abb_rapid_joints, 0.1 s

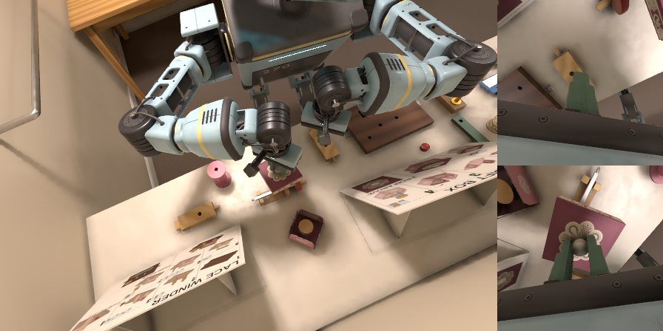R joints 132 36 -85 110 101 -98 -63, 468 -137 149, 0 -1 -100, -66 -75 0, 21. L joints 127 15 -80 111 97 -99 61, 404 6 132, 0 0 -100, -58 -81 0, 0. Torso joints 312. Base. Camera 766 -182 798, -45 -4 -89, 21 97 -15
T_ROB_R: MoveAbsJ [132.5,35.9,-85.0,110.1,100.6,-97.5,-63.4], vmax, fine, tool0;
T_ROB_R: g_MoveTo 20.8;
T_ROB_L: MoveAbsJ [126.5,15.1,-80.1,110.6,96.8,-99.1,60.6], vmax, fine, tool0;
T_ROB_L: g_MoveTo 0.0;
Set_torso [311.8];
Set_base [0.0,0.0,0.0];

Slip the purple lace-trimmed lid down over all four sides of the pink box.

T_ROB_R: MoveAbsJ [133.5,32.1,-86.5,102.4,99.8,-97.0,-45.5], vmax, fine, tool0;
T_ROB_R: g_MoveTo 12.9;
T_ROB_L: MoveAbsJ [126.3,15.1,-80.3,110.6,96.6,-98.9,60.6], vmax, fine, tool0;
T_ROB_L: g_MoveTo 0.1;
Set_torso [313.5];
Set_base [0.1,-0.1,0.0];
